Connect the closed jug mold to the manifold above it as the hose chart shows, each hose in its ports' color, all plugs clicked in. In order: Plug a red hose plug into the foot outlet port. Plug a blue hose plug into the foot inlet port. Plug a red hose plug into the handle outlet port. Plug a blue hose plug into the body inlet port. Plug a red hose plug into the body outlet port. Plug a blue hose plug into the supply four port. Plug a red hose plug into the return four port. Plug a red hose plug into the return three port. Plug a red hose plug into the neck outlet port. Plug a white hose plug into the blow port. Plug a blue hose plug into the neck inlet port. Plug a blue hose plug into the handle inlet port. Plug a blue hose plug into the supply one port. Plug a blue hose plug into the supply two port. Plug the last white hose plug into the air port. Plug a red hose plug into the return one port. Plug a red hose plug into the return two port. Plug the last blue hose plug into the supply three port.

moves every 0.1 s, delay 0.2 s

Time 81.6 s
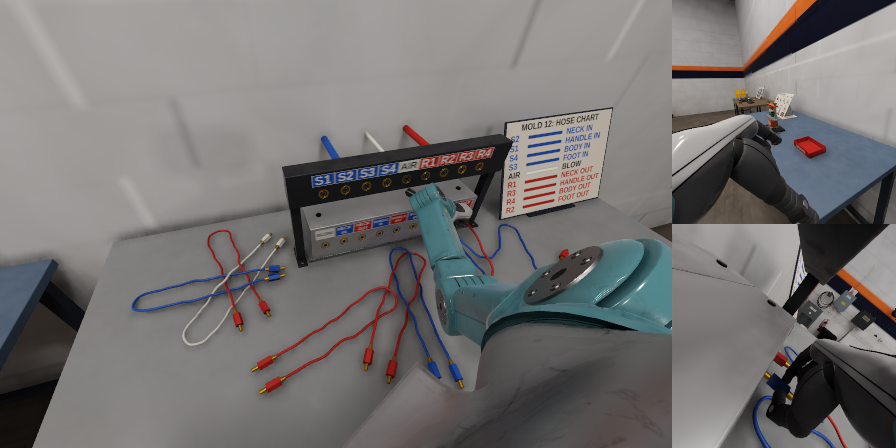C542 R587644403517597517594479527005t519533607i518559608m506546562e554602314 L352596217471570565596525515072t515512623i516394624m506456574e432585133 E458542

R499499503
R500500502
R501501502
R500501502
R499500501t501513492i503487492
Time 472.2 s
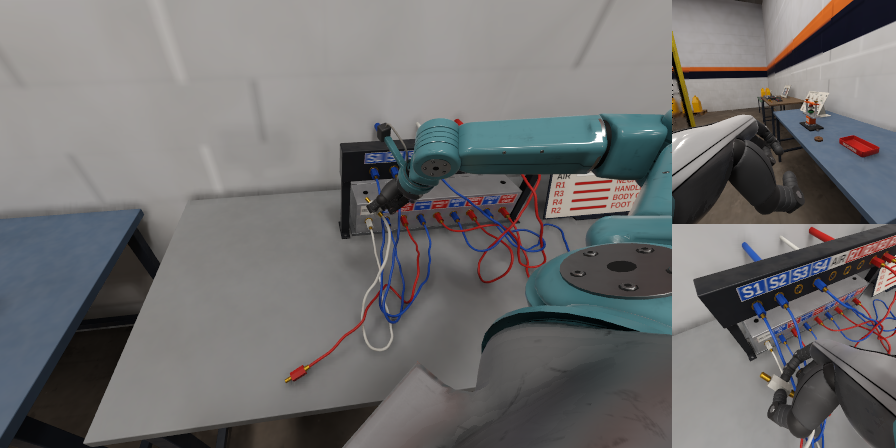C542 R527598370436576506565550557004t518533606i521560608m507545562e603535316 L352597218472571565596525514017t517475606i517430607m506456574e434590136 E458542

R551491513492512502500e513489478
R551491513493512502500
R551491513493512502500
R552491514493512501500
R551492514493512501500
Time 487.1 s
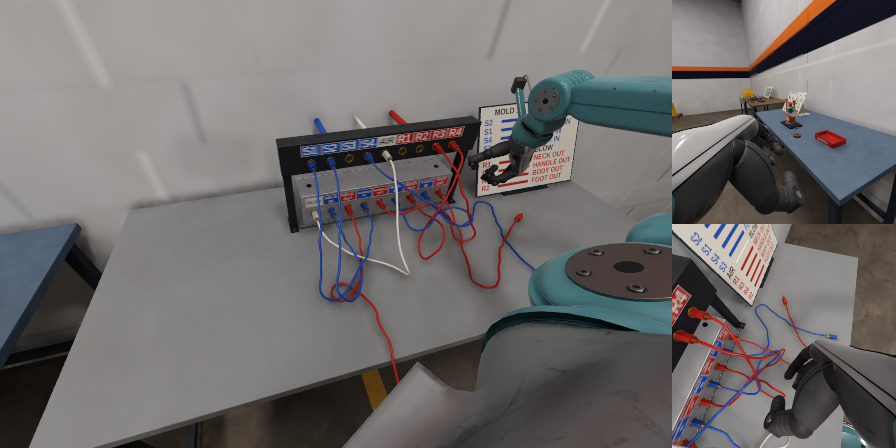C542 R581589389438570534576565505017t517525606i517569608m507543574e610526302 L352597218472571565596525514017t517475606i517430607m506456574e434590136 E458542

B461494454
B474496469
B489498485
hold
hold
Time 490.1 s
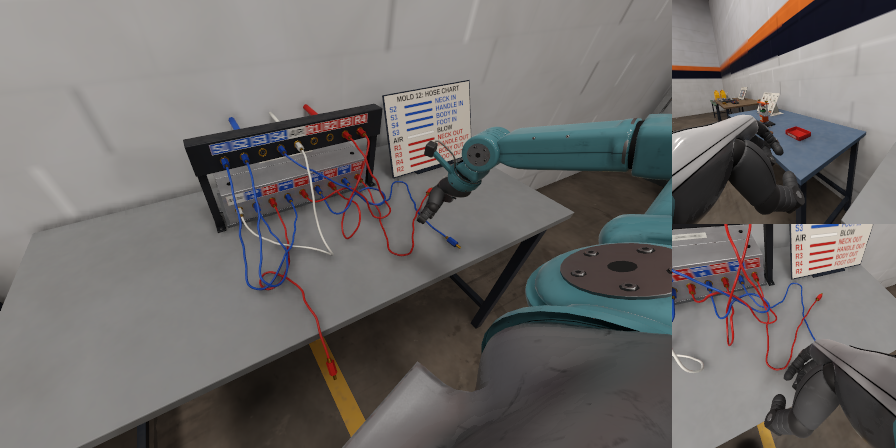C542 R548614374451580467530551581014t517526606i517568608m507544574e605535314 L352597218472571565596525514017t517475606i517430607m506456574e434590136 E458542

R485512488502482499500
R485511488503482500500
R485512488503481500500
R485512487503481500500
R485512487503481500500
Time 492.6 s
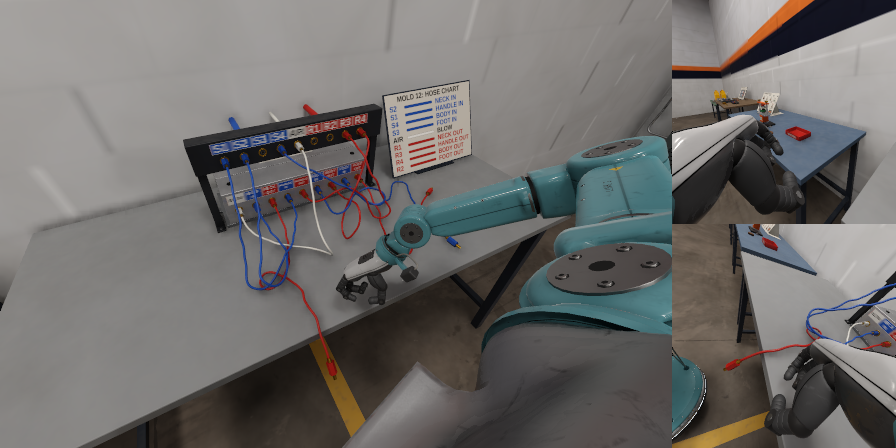C542 R514641337509596475404515523014t517526606i517568608m507544574e591552328 L352597218472571565596525514017t517475606i517430607m506456574e434590136 E458542

R488506484506482505500
R488505484506483506500
R489505483506483506500
R489504483506483506500
R488504483506483506500
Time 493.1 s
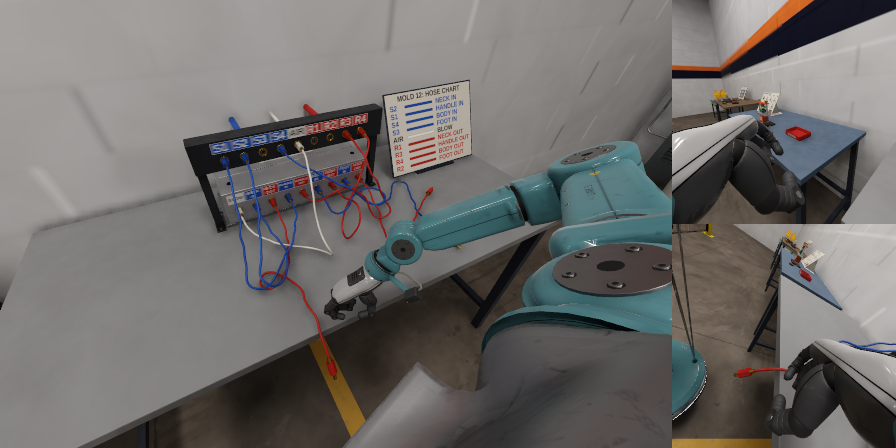C542 R508644329505599489400504492014t517526606i517568608m507544574e588555330 L352597218472571565596525514017t517475606i517430607m506456574e434590136 E458542

R488504484506484506500
R488504483506484507500
R489505484506485507500
R490510487505488506500
R492517490504490504500
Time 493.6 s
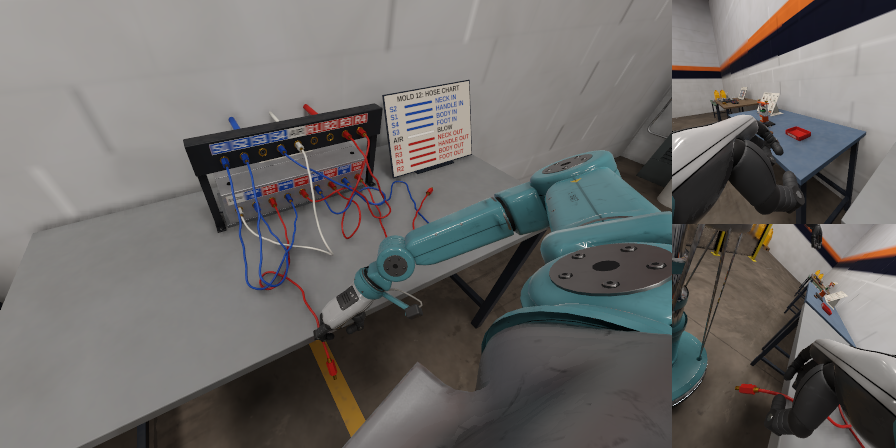C542 R501646321494600501407495463014t517526606i517568608m507544574e584559331 L352597218472571565596525514017t517475606i517430607m506456574e434590136 E458542

R495522494503494503500
R497523498
R499519499
R499512500500499500500
R500506501
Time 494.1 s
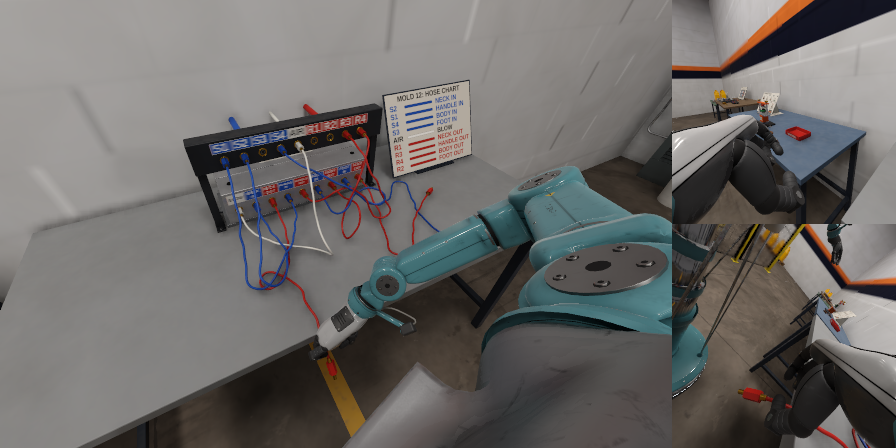C542 R498656318489599504412493454014t517526606i517568608m507544574e580566332 L352597218472571565596525514017t517475606i517430607m506456574e434590136 E458542

R500502500500500500500
hold
hold
hold
R500502500502501501500t500497500i500503500
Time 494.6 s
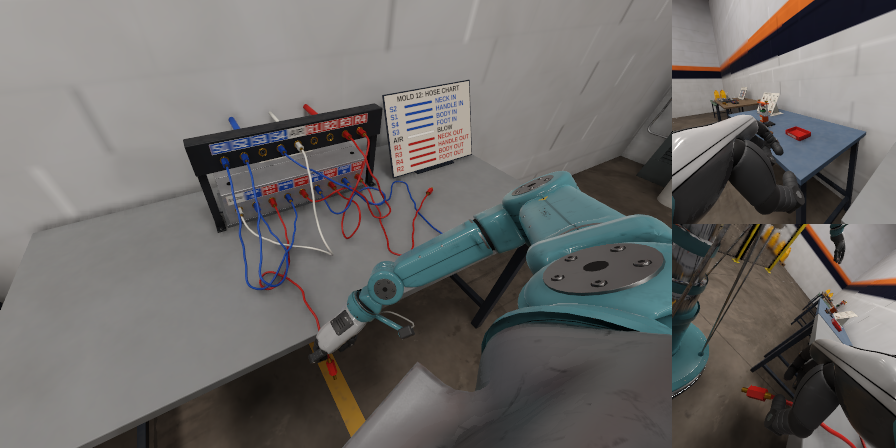C542 R498658318489599504412493453014t517526606i517568608m507544574e579567332 L352597218472571565596525514017t517475606i517430607m506456574e434590136 E458542

R501505498504501502500
R501509496507502503500
R500512494510503505500
R500514493511503507500
R501515494512503507500
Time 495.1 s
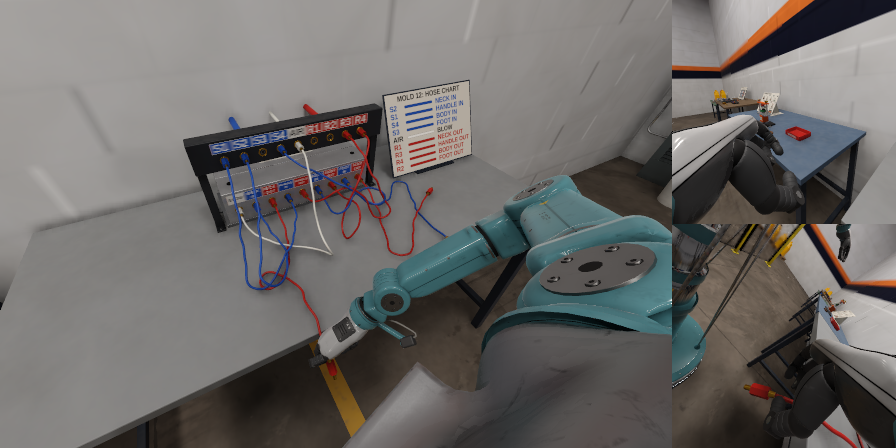C542 R498662317484597516411493455018t517523606i517570608m507544574e581571329 L352597218472571565596525514017t517475606i517430607m506456574e434590136 E458542

R500515497511503505500
R500514500508502503500
R498513503505501502500
R497511505
R498508504
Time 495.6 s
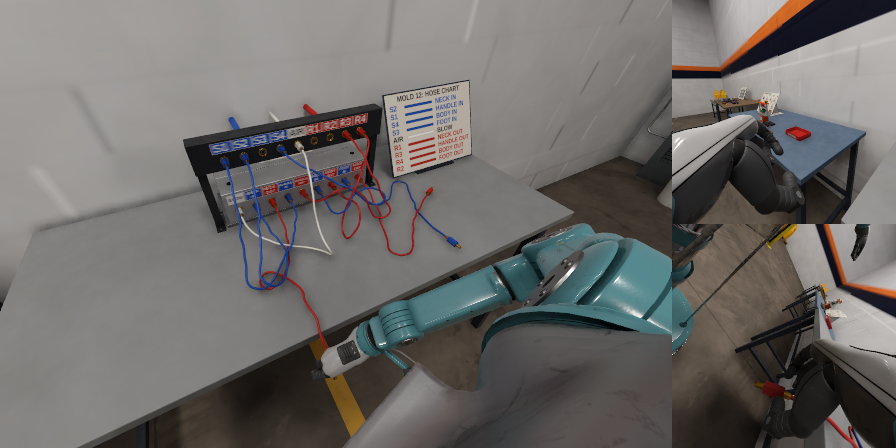C542 R497669316479593530410493458018t517523606i517571608m507544574e586582317 L352597218472571565596525514017t517475606i517430607m506456574e434590136 E458542

R498505503
hold
hold
R500500500
hold
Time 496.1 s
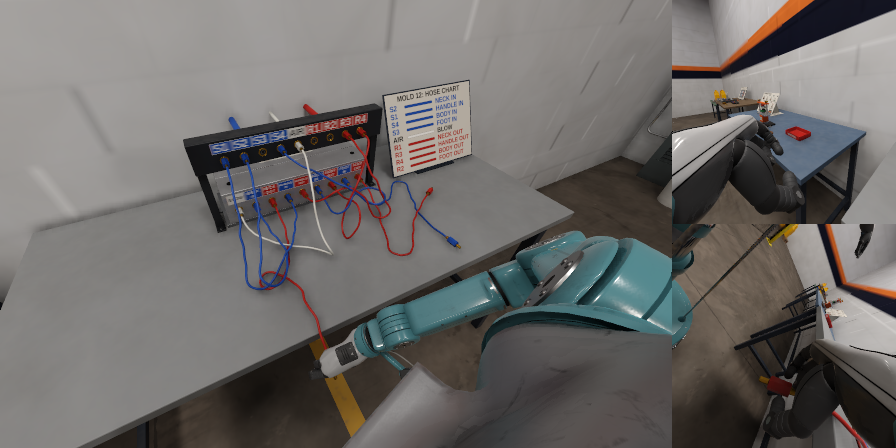C542 R497671318478593530410493458018t517523606i517571608m507544574e585584317 L352597218472571565596525514017t517475606i517430607m506456574e434590136 E458542

Rt500501500i500498500
Rt500505500i500495500
hold
Ri501495500
Rt501502500i501495500
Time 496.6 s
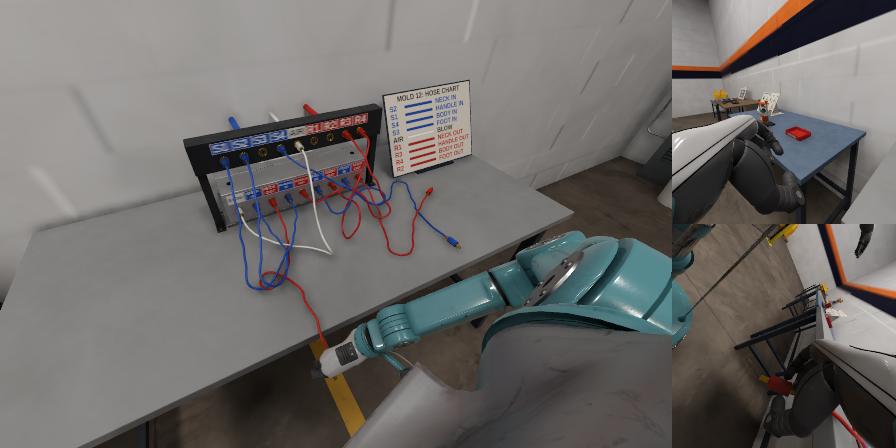C542 R497671318478593530410493458012t517527606i517566608m507543574e585584317 L352597218472571565596525514017t517475606i517430607m506456574e434590136 E458542

Ri501495500
Rt500502500i500495500
Rt500503500i500495500
Rt500504500i500495500
Rt500506497i501493496
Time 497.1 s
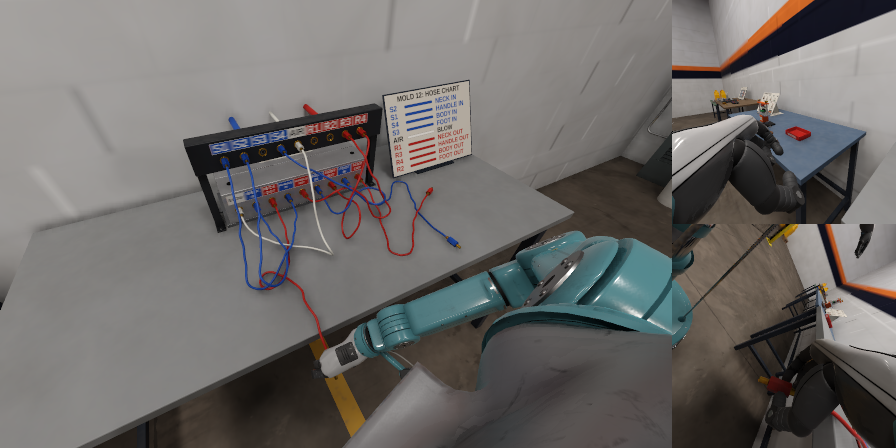C542 R497671318478593530410493458006t517530607i518560609m507543574e585584317 L352597218472571565596525514017t517475606i517430607m506456574e434590136 E458542

Rt501515492i503485490m500500497
Rt503523486i505479483
Ri505478483m500500497
Rt503523487i504476483m500500497
Rt502519490i504479486m500500497
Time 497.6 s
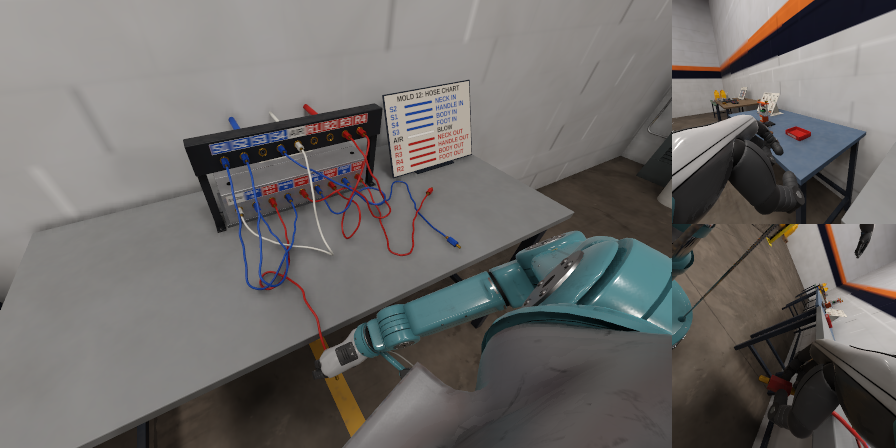C542 R497671318478593530410493458003t518533605i518559608m507544571e585584317 L352597218472571565596525514017t517475606i517430607m506456574e434590136 E458542

Rt502514493i504482489m500500497
Rt501510495i503486491m500500497
Rt501509496i503486492m500500497
R500498500m500500497
R500496500
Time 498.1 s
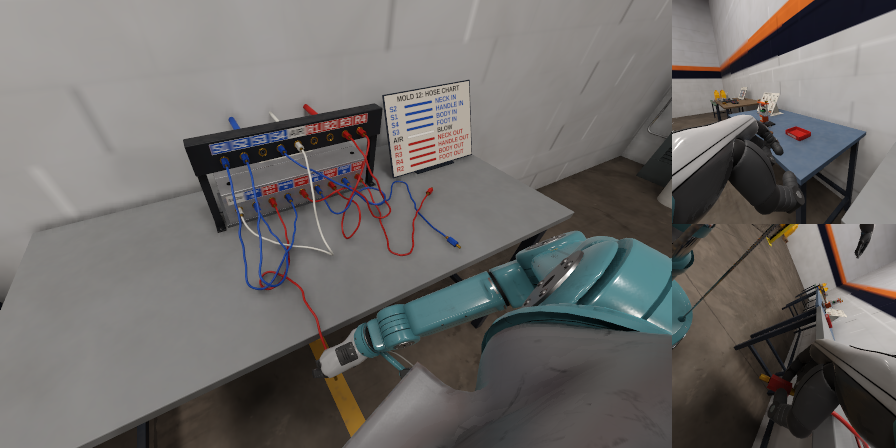C542 R497671318478593530410493458003t518533606i518559609m507544566e585584317 L352597218472571565596525514017t517475606i517430607m506456574e434590136 E458542

R500491500498500499500m500501498
R500486501497500499500
R499480502495500498500
R498476502492500497500
R498473503489500495500t500511495i503485490
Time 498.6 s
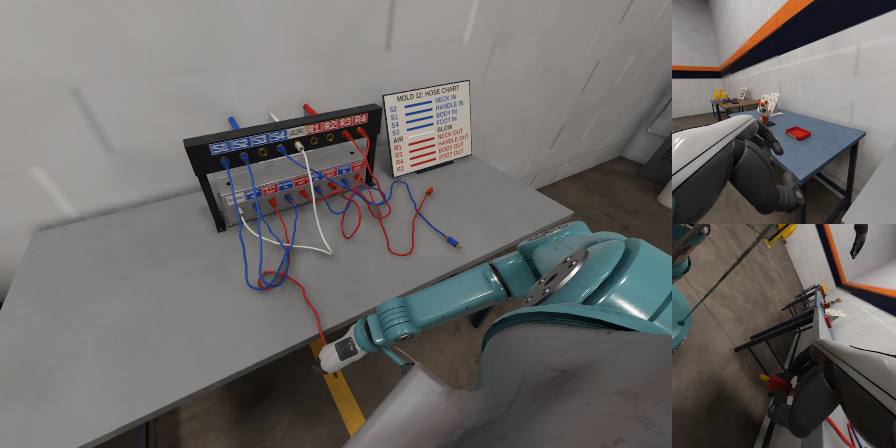C542 R497665318480594527410492458003t518533606i518559609m507545563e585579321 L352597218472571565596525514017t517475606i517430607m506456574e434590136 E458542

R498472504487500493500t501512494i504484489
R498471504486501492500t501515493i503482487e491473518
R498471504485500492500t502517491i504480485
R498471503484500493500t502518490i505479484
R497471503483500493500t502520488i505477482
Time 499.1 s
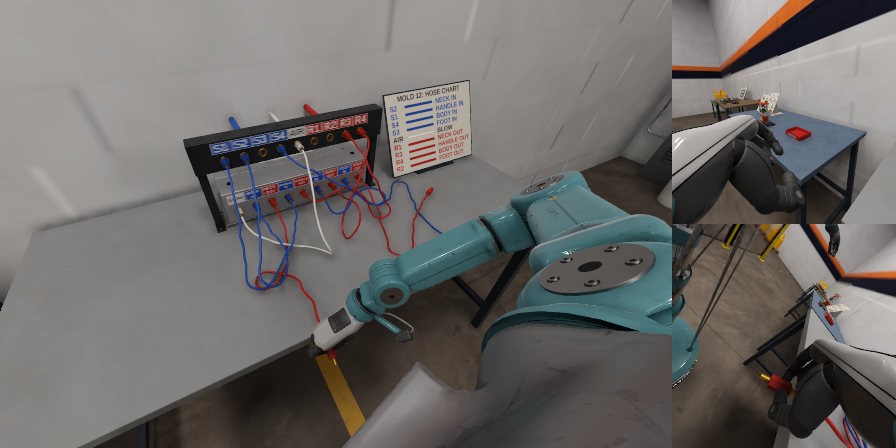C542 R496651319492600504408494460003t518533606i519559609m507545563e581565332 L352597218472571565596526514017t517475606i517430607m506456574e434590136 E458542

R497472504483500492500t503523487i506475480
R497472504483500492500
R497472504484500493500t503522487i506476481m500501499
R498472503484500493500t502520489i505478483
R498473503484501492500t502517491i505480485
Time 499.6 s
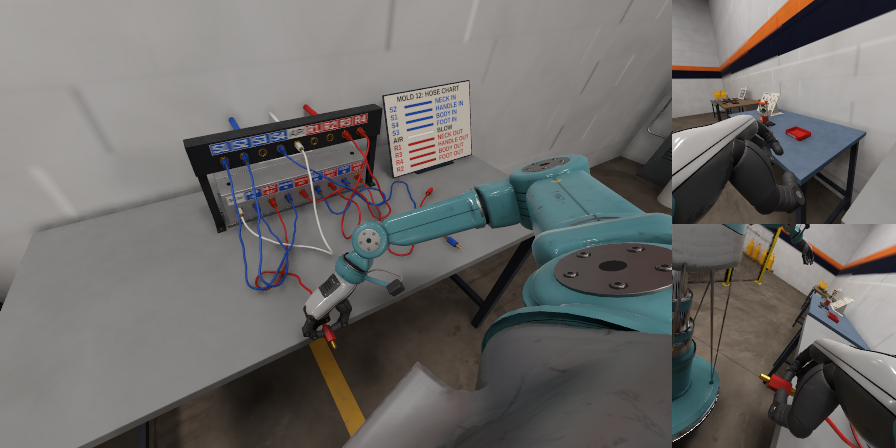C542 R495636320504597474408494462003t518534606i518558609m507545563e578561335 L352597218472571565596525514017t517475606i517430607m506456574e434590136 E458542

R498475504485501493500
R498479503487500494500t501514493i504482487
R498483502490500495500t500510496i503486491m500500499
R499488502493500496500t500509496
R499493501496500498500
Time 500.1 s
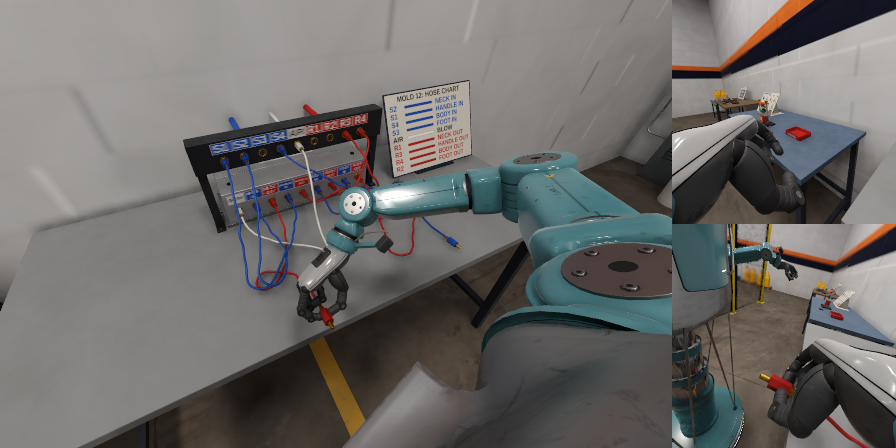C542 R495623321515586451407495464004t518533606i518559609m507546562e574560337 L352597218472571565596525514017t517475606i517430607m506456574e434590136 E458542

R500497500498500499500
R500499500
hold
hold
Rm500500501
B505496500
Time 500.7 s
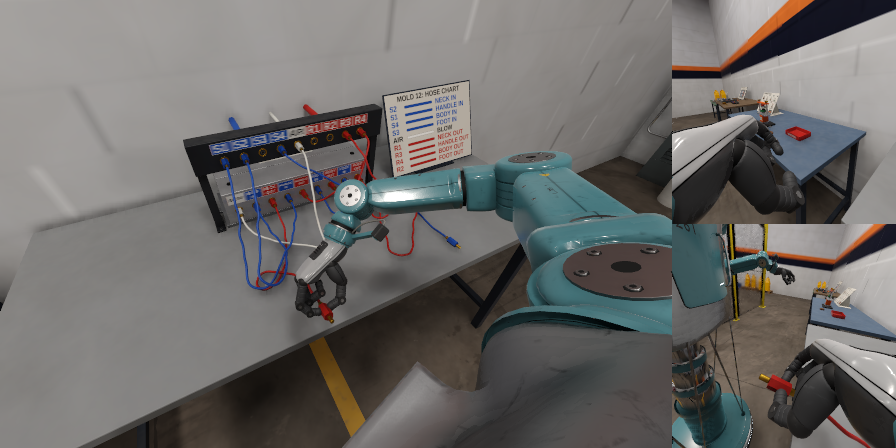C542 R495621321517584448407496464004t518533606i519559609m507546561e573560337 L352597218472571565596525514017t517475606i517430607m506456574e434590136 E458542

B515488499
B526478498
B535469497
B541464496
B542464496
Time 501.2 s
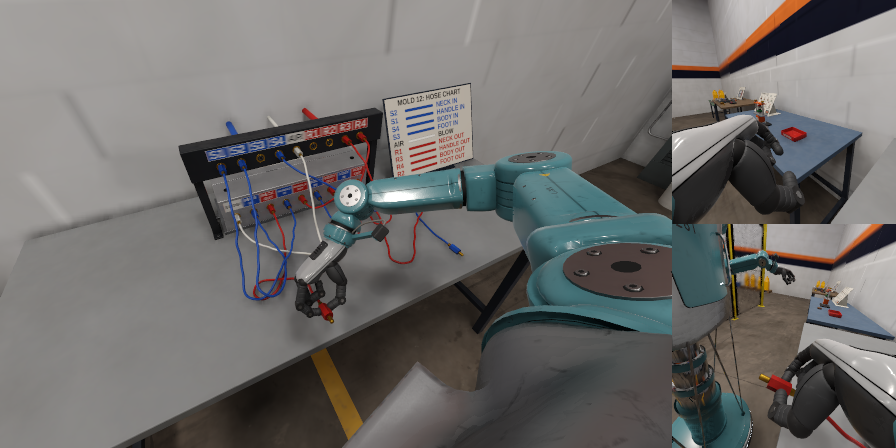C542 R495621321517584448407496464004t518533606i519559609m507546562e572560334 L352597218472571565596525514017t517475606i517430607m506456574e435590133 E458542

B539467496
B532473497
B522481498
B510491499
hold
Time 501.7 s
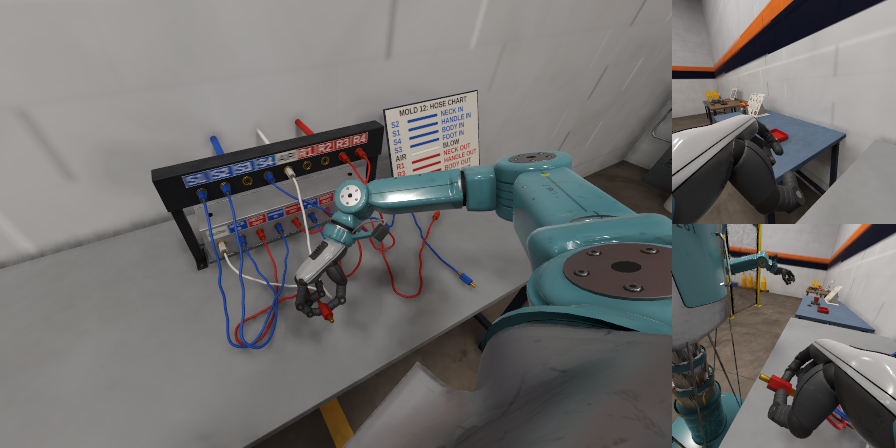C542 R495621321517583447407496464004t518533606i519559609m507546562e573560336 L352597218472571565596525514017t517475606i517430607m506456574e434590135 E458542

hold
hold
hold
hold
hold
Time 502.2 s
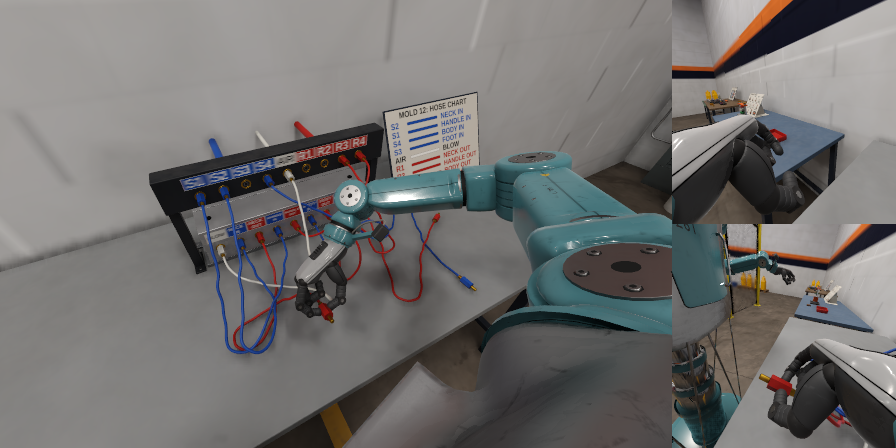C542 R495621321517584448407496464004t518533606i519559609m507546562e572560337 L352597218472571565596525514017t517475606i517430607m506456574e434590136 E458542

hold
hold
R500500501500501500500
R500499503500503499500t501509497i502486490
R500497505499506498500
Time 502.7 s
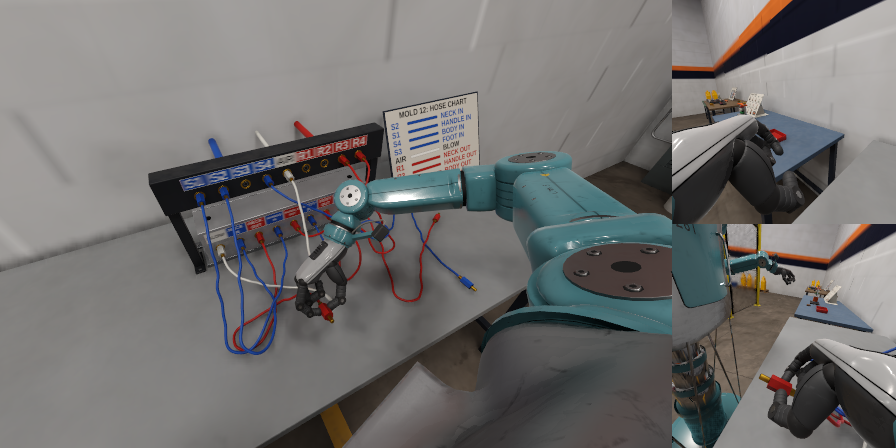C542 R495621321516584448407496464004t518533606i519559609m507546562e573560337 L352597218472571565596525514017t517475606i517430607m506456574e434590136 E458542

R500496508498509498500
R501495510498512497500
R501494513498515496500t503510495
R501493514497517495500
R501493515497518495500
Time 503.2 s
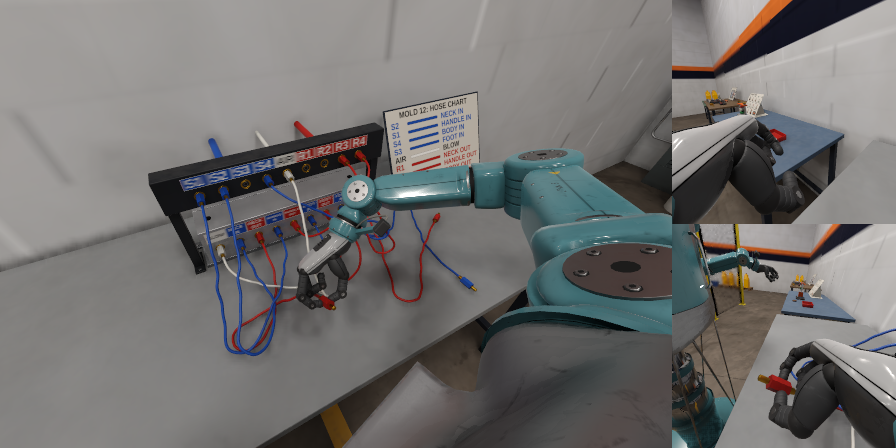C542 R495618325510581443402500482004t516533607i524557608m507546562e576558336 L352597218472571565596525514017t517475606i517430607m506456574e434590136 E458542

R501493515497518496500
R502493515497518496500
R502493514497518495500t504510495
R501493514497518495500
R501494515497518495500
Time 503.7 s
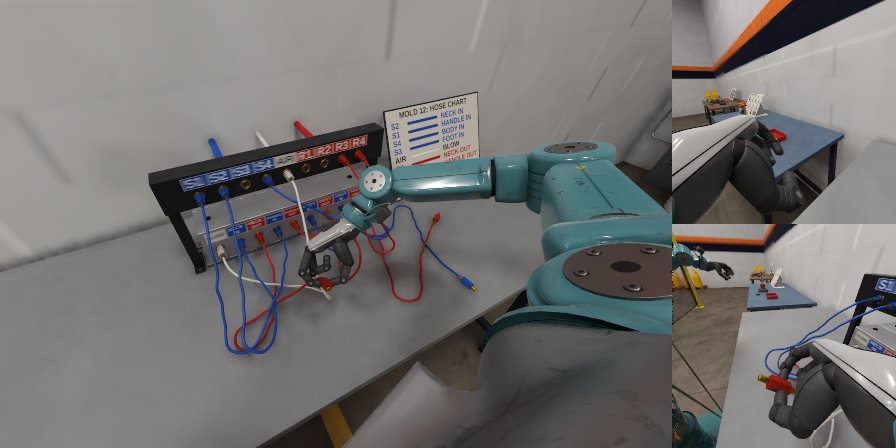C542 R495615333497577436402509515003t517533607i524557608m507546562e582554334 L352597218472571565596525514017t517475606i517430607m506456574e434590136 E458542

R501494515497518495500
R502493515497518495500
R501493514497518495500t505511495i498487491
R501493514497518495500
R501493514497518495500
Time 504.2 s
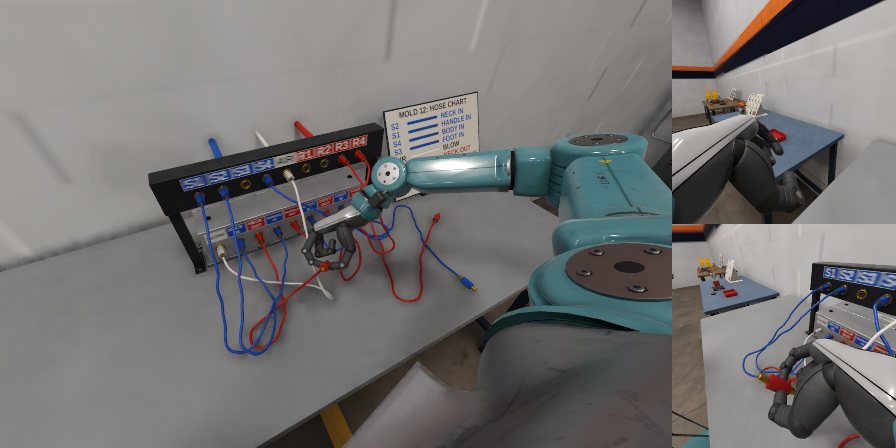C542 R495611341483574435413520546004t518533607i522558608m507546562e587550332 L352597218472571565596525514017t517475606i517430607m506456574e434590136 E458542

R502493514497518495500i503489494
R501492514498518496500
R501492514498518495500
R501493513497518495500i499487491
R501493514497519495500
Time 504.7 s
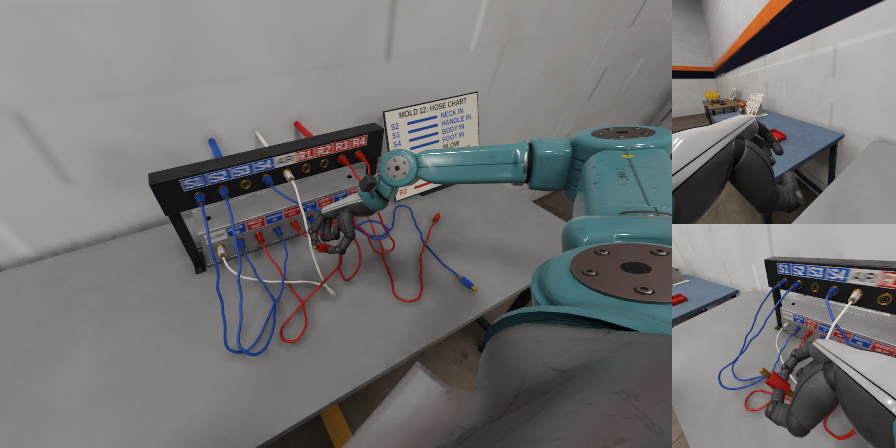C542 R495607349468573440435530570004t521532607i524558608m507546562e590547330 L352597218472571565596525514017t517475606i517430607m506456574e434590136 E458542

R501493514497519495500
R501493513497518495500i503489494
R501493513497518495500
R501492514497518495500
R501493514497518495500t500511495i499487491
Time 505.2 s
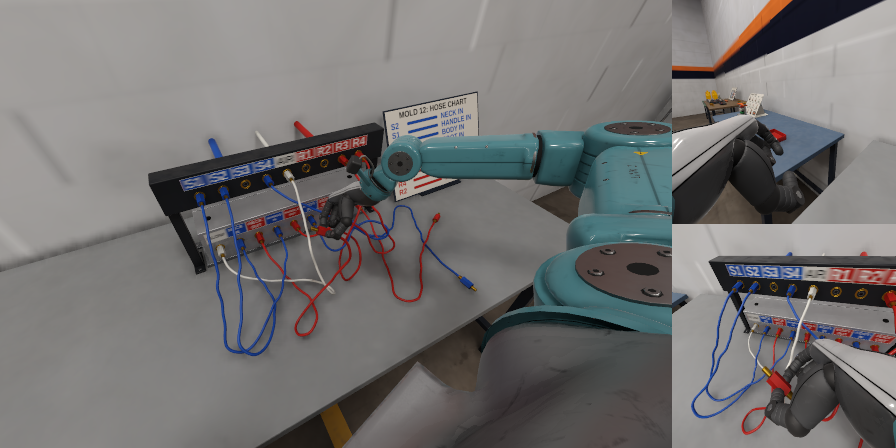C542 R495603356456573448465539585004t521532607i523558608m507546562e591546329 L352597218472571565596525514017t517475606i517430607m506456574e434590136 E458542

R500493513497518495500
R500493513497518495500
R501492513497518495500i502489493
R501492513497518495500
R500493513497518495500e491496507
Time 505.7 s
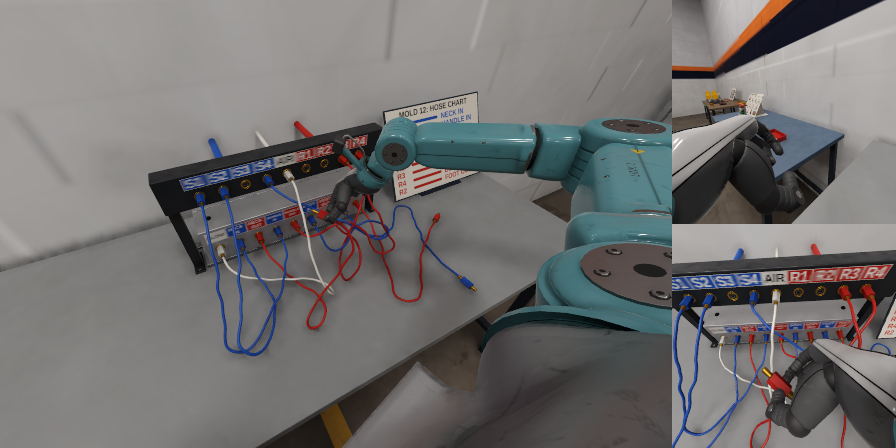C542 R496599364447575460498546589004t520532607i518558608m507546562e589546331 L352597218472571565596525514017t517475606i517430607m506456574e434590136 E458542

R500493513497518495500e488496508
R500492513497518495500e487500508
R500493513497518495500
R500493513497518495500
R500493513497518495500
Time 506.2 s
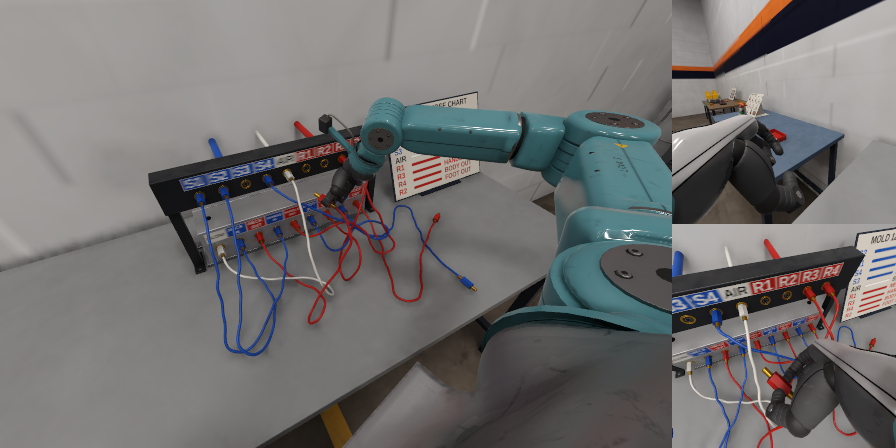C542 R496595372443578476535550580004t520532607i518558608m507546562e583545335 L352597218472571565596525514017t517475606i517430607m506456574e434590136 E458542

R500492513497518495500
R499492513497518494500
R499492513497518494500
R499494513497518495500
R498496515497517495500
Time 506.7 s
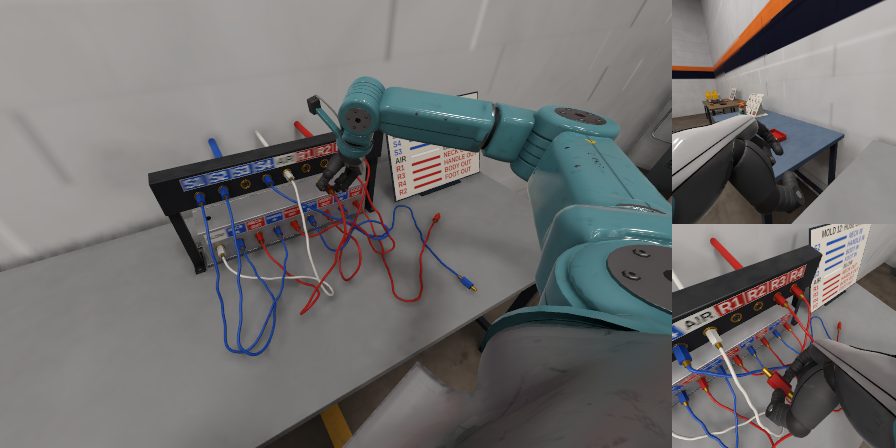C542 R496592379444582489561549562004t520532607i518558608m507546562e574545339 L352597218472571565596525514017t517475606i517430607m506456574e434590136 E458542

R497499517497515496500
R494505519498512497500
R492510521499509497500
R490515522499505498500t500513493i503487492
R490518522500503499500t500515492i503485491e478503504
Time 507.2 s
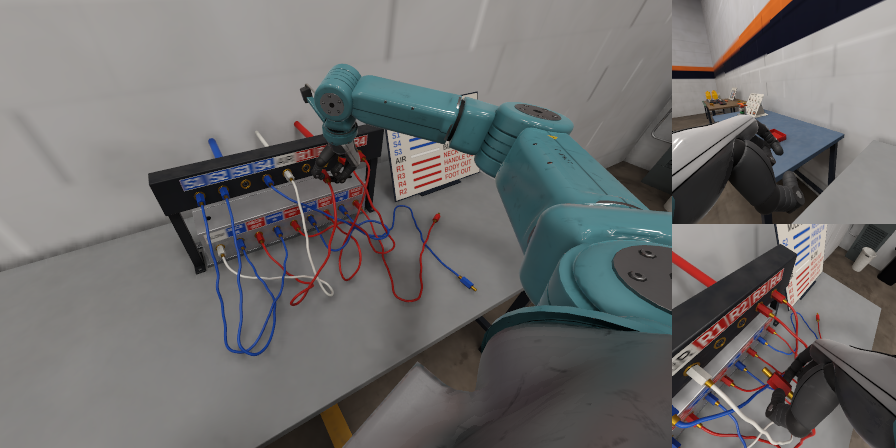C542 R494593389448586498577547542004t520532607i518558608m507546562e562546343 L352597218472571565596525514017t517475606i517430607m506456574e434590136 E458542

R491517519t501518491i504483489
R493513514t501520489i504481487
R495509509t501522487i505479485
R497505505t501523486i505478484
R499502502
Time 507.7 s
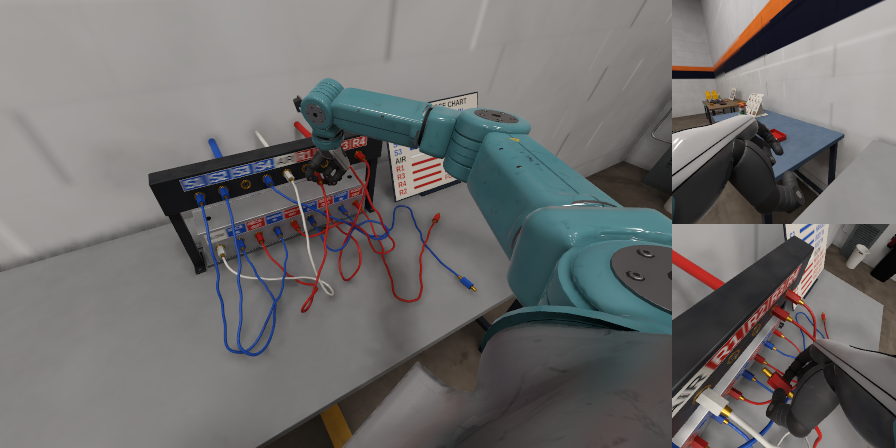C542 R489601398449586499579547540003t520533606i519558608m507546562e553548345 L352597218472571565596525514017t517475606i517430607m506456574e434590136 E458542

Rt502522487
hold
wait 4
R501499499
hold
R500500500
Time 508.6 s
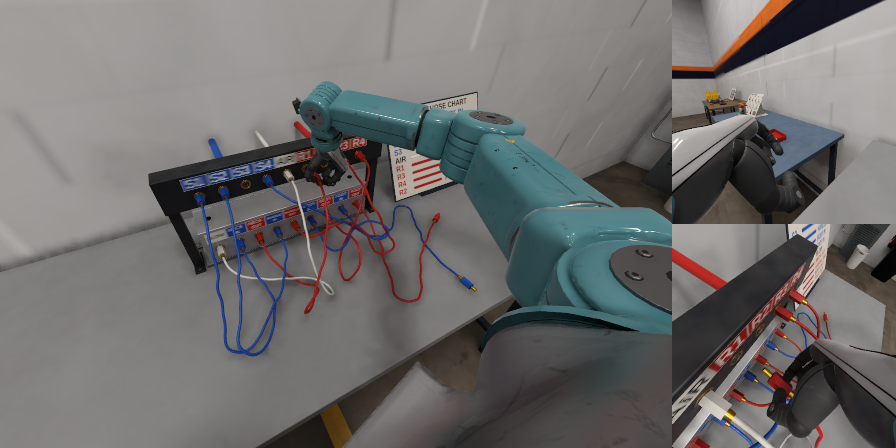C542 R489601398449586500579547540003t519534606i519558608m507546562e553549345 L352597218472571565596525514017t517475606i517430607m506456574e434590136 E458542

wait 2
R498500503499498499500
R496500507497496498500
R493501512496494498500
R491501515496493497500
R492501514496494498500
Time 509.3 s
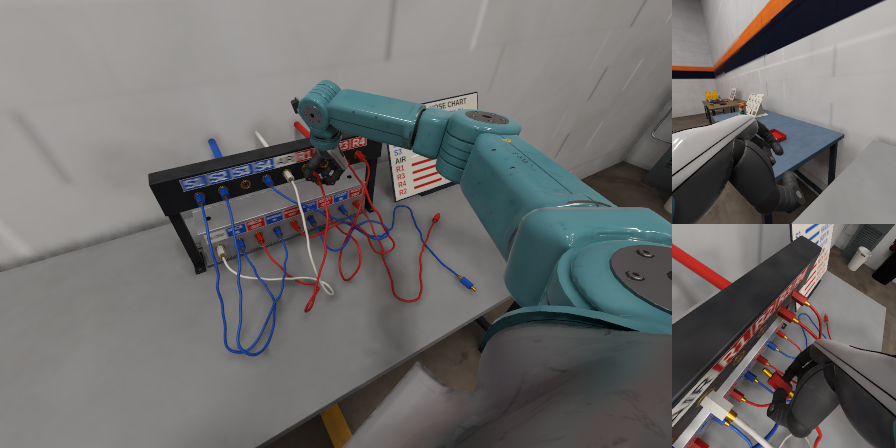C542 R488602401451587494577547543003t519534606i519558608m507546562e547548345 L352597218472571565596525514017t517475606i517430607m506456574e434590136 E458542

R494500510498496498500t502523486i506477482
R497500506499498499500
R498500503
hold
R500500500501500500500
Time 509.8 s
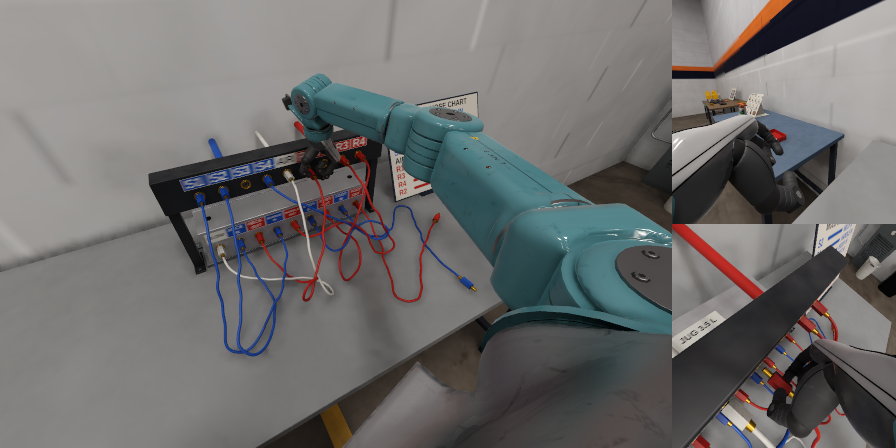C542 R485602405454588487576547546003t519534606i518558608m507546562e537548345 L352597218472571565596525514017t517475606i517430607m506456574e434590136 E458542

hold
hold
R499499501
R498499502
R498499503
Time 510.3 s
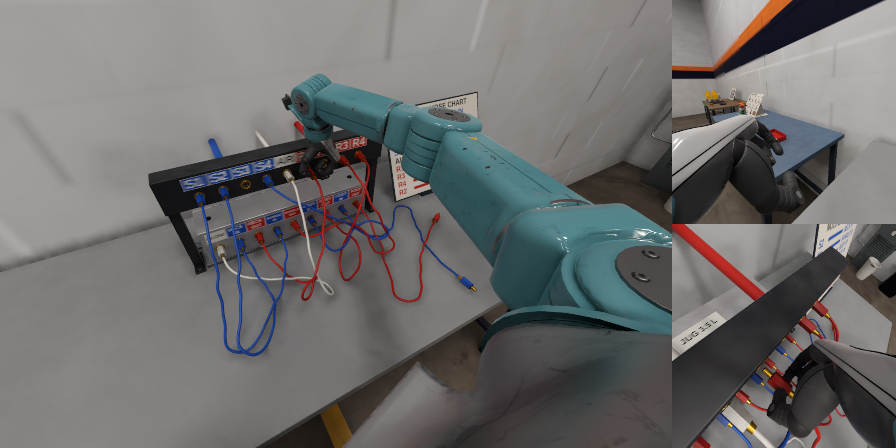C542 R485602406454588487576546546003t519534606i518558608m507546562e537548345 L352597218472571565596525514017t517475606i517430607m506456574e434590136 E458542

R499500503
R499499503
R498499502
R499500502
R499501502
